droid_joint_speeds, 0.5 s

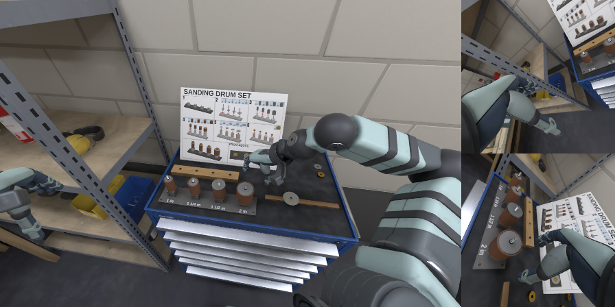R joints 119 73 88 132 74 -1 -49, 421 -247 125, 0 1 -100, 93 38 0, 67, tips 13 -1 105, 20 79 106, 5 79 105, -8 34 55. L joints 169 45 60 126 73 -23 -13, 398 198 273, 1 -1 -100, -100 0 -1, 81, tips 13 10 103, 18 -89 104, 3 -89 105, -11 -90 102. Torso joints 769. Base. Camera 129 -33 548, 67 -29 -68, -39 -92 0

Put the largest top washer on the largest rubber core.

[-0.07, 0.76, -0.17, 0.13, -0.04, 0.18, -0.43, 0.16, 0.000, 0.000, 0.000, 0.000, 0.000, 0.000, 0.000, 0.000, 0.000, 0.000, 0.000, 0.000, 0.00, 0.00, 0.00, 0.00, 0.00, 0.00, 0.00, 0.00, 0.000, 0.000, 0.000, 0.000, 0.000, 0.000, 0.000, 0.000, 0.000, 0.000, 0.000, 0.000, 0.000, 0.000, 0.000, 0.000]
